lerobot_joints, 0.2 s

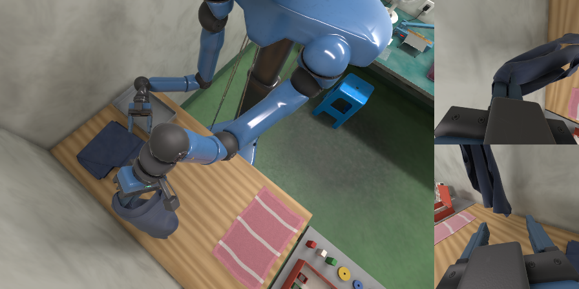R joints 27 -1 113 75 -75 -64, 544 -217 307, 72 68 -14, 69 -73 -1, 70. L joints -12 70 85 0 -112 -98, 741 77 639, 68 -14 -72, -67 29 -69, 7. Torso joints 750. Base. Camera 661 252 1178, -32 -18 -93, -66 75 8
{"right_j1.pos": 26.8, "right_j2.pos": -0.8, "right_j3.pos": 113.4, "right_j4.pos": 74.6, "right_j5.pos": -75.0, "right_j6.pos": -63.6, "right_grip.pos": 74, "left_j1.pos": -12.0, "left_j2.pos": 70.4, "left_j3.pos": 85.0, "left_j4.pos": -0.4, "left_j5.pos": -111.5, "left_j6.pos": -98.2, "left_grip.pos": 8, "t1.pos": 750.1, "forward.pos": 0.0, "left.pos": 0.0, "turn_left.pos": 0.0}

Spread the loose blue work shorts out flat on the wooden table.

{"right_j1.pos": 26.9, "right_j2.pos": -0.8, "right_j3.pos": 113.4, "right_j4.pos": 74.6, "right_j5.pos": -75.1, "right_j6.pos": -63.7, "right_grip.pos": 74, "left_j1.pos": -11.8, "left_j2.pos": 73.2, "left_j3.pos": 78.9, "left_j4.pos": -1.0, "left_j5.pos": -112.0, "left_j6.pos": -95.2, "left_grip.pos": 7, "t1.pos": 750.2, "forward.pos": -0.1, "left.pos": 0.0, "turn_left.pos": 0.0}
